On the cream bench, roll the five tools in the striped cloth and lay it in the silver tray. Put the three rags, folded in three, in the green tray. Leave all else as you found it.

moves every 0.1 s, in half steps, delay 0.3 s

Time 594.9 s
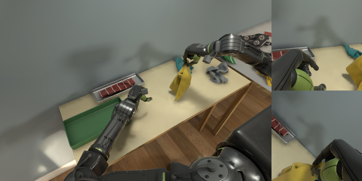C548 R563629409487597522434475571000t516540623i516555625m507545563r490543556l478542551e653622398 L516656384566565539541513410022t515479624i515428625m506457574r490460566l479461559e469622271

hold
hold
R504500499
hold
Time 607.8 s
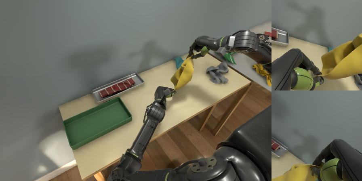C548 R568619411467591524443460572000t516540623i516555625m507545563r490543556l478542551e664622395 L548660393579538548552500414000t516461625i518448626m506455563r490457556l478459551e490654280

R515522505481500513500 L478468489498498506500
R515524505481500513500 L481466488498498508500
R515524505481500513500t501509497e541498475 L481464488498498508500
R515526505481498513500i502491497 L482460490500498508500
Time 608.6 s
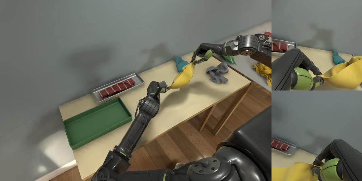C548 R574628413450587499450472582000t515540623i516555625m507545563r490543556l478542551e682624385 L538648388574547547553501415000t516461625i518448626m506455563r490457556l478459551e480643278

R504510499494500505500 L497482497499498504500
R503504499497500503500 L499488497
hold
L499498497
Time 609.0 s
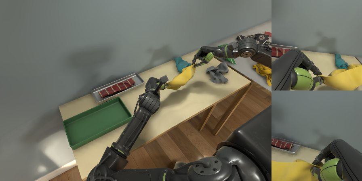C548 R576634413443581487451479584000t516540623i517555625m507545563r490543556l478542551e687624381 L536641387570552549556503417000t516461625i518448626m506455563r490457556l478459551e479641279

hold
hold
hold
hold
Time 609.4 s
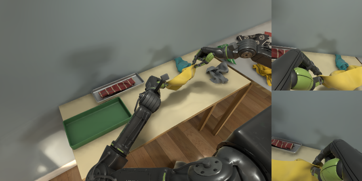C548 R577635414442580486451479585000t516540623i517555625m507545563r490543556l478542551e687624380 L536640387569553549556503417000t516461625i518448626m506455563r490457556l478459551e478640280

hold
hold
R501504498497500501500 L501494498
R501512498494500505500 L501488498501498503500
R499518497492498506500 L501480498501496504500
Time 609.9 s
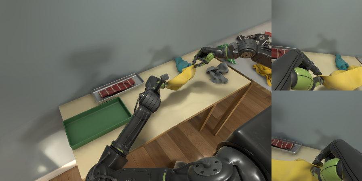C548 R577635414442580486451479585000t516540623i517555625m507545563r490543556l478542551e687624380 L535640387569553549556503417000t516461625i518448626m506455563r490457556l478459551e478640280

R499522497489498509500 L501476498500496506500
R497530495486498512500 L503470499500496506500
R494534494485498514500 L503464499500496506500e495482523
R490536493484498516500 L503462499500496508500e494478525
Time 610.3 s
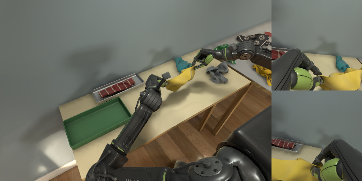C548 R576638413440578482451482585000t516540623i517555625m507545563r490543556l478542551e688625379 L535637387567554550558505418000t516461625i518448626m506455563r490457556l478459551e478639281

R487534489483498515500 L504462499500494508500e496482526
R485532489483498515500 L504462501501494509500
R483532488483498515500 L504462501501494509500
R480530485483498514500 L506460502500494506500
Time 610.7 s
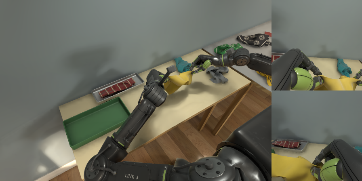C548 R575645412433569473451486586000t516540623i517555625m507545563r490543556l478542551e689628377 L536631387563557552559507420000t516461625i518448626m506455563r490457556l478459551e477636286

R474528481483498514500 L510458503500494506500
R467526479483496515500 L517460507501494509500
R460526475483496515500 L520460510501494509500
R460522475486498512500 L520464510502496507500
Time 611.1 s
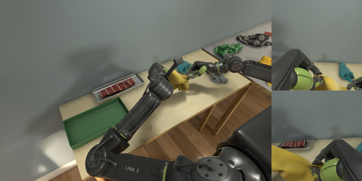C548 R570652409426555462451493587000t516540623i517555625m507545563r490543556l478542551e688634375 L537622388557561556563511423000t516461625i518448626m506455563r490457556l478459551e477633293

R465516477489498509500 L518468508502496507500
R472510481491498508500 L515476507501496504500
R480506485494500506500 L511482504501498504500
L506490500
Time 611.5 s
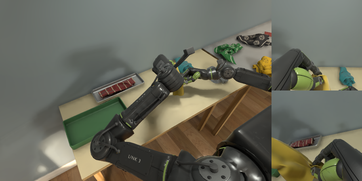C548 R561658404422542455449499586000t516540623i517555625m507545563r490543556l478542551e682642373 L541615391551564558565516426000t516461625i518448626m506455563r490457556l478459551e480628303

R497500495
R499498497
hold
hold
